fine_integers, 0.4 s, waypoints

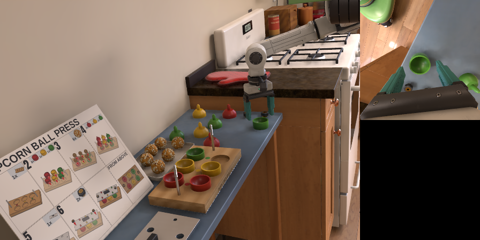R 622 -280 54, 0 0 -100, 84 54 0, 81. Base. Camera 388 1077 598, 36 -86 -36, -93 -33 -14
62237,-28034,5443,-15106,-27544,16,8057,0,0,0

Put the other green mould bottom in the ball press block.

62155,-28100,4460,-15126,-27563,-2,8057,2,-4,-2
